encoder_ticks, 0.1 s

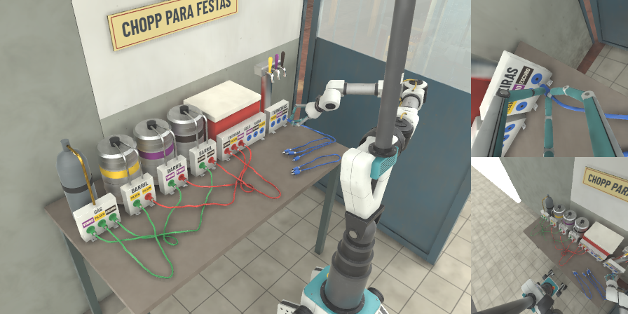R joints 99 79 -101 107 -120 44 41, 654 -395 856, 70 0 -72, -72 0 -70, 12, tips 0 -16 198, 9 3 198, -10 3 198. Torso joints 267. Base. Camera -389 1072 1973, 56 -56 -61, -70 -71 1
3173,2951,895,3264,686,2551,2511,12,0,-16,198,9,3,198,-10,3,198,267,0,0,2048

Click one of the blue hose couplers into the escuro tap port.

3173,2950,895,3263,685,2551,2512,0,0,-14,197,-3,1,194,3,1,194,267,0,0,2048
